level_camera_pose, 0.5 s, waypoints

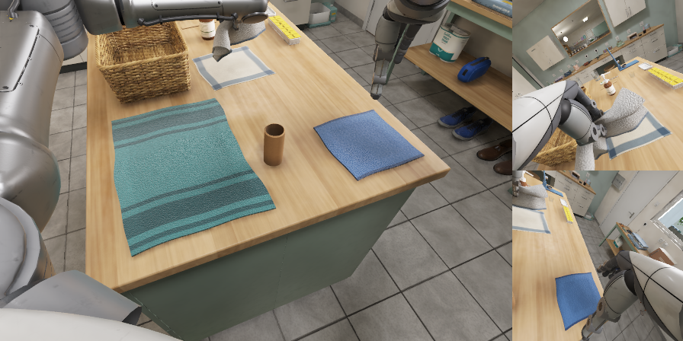R 213 265 447, 0 100 0, 41 0 91, 104, tips 9 -10 133, 25 112 135, 7 113 135, -11 113 131. L -60 303 757, -1 96 27, 50 24 -83, 4, tips 16 -33 134, 26 -52 135, 8 -54 136, -11 -52 132. Camera 512, 0 77 64, 100 0 0
R553566362500600500541500591104t500500500i500500500m500500500r500500500 L485576439499596527550524417004t500500500i500500500m500500500r500500500

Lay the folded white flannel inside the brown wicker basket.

L441576447489594532589524461000t506454478i492524487m497514492r500506497
